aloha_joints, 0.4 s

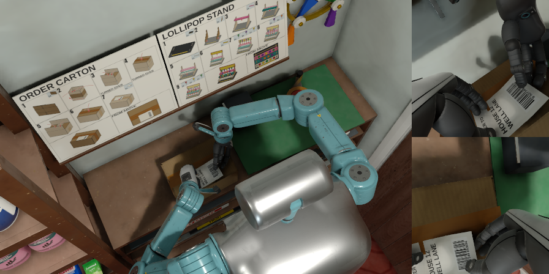R joints 79 13 -93 84 91 -83 126, 384 20 143, -51 54 -66, 29 -62 -73, 18, tips 15 31 125, 21 63 126, 4 64 125. L joints 17 37 -45 134 10 -79 62, 377 113 132, 7 -24 -97, -100 3 -7, 31, tips 13 -24 124, 21 -70 125, 4 -70 125. Torso joints 421. Base. Camera -167 264 1648, 40 -15 -90, -45 -89 -5
[0.302, 0.647, -0.790, 2.331, 0.169, -1.372, 1.089, 0.33, 0.013, -0.024, 0.124, 0.021, -0.070, 0.125, 0.004, -0.070, 0.125, 1.377, 0.234, -1.627, 1.464, 1.590, -1.452, 2.191, 0.18, 0.015, 0.031, 0.125, 0.021, 0.063, 0.126, 0.004, 0.064, 0.125, 0.421, 0.000, 0.000, 0.000]

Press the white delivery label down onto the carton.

[0.328, 0.536, -0.852, 2.282, 0.093, -1.420, 1.089, 0.37, 0.017, -0.020, 0.125, 0.021, -0.070, 0.125, 0.004, -0.070, 0.125, 1.467, 0.398, -1.649, 1.712, 1.582, -1.496, 2.289, 0.47, 0.015, 0.014, 0.125, 0.021, 0.079, 0.126, 0.004, 0.079, 0.125, 0.420, 0.000, 0.000, 0.000]
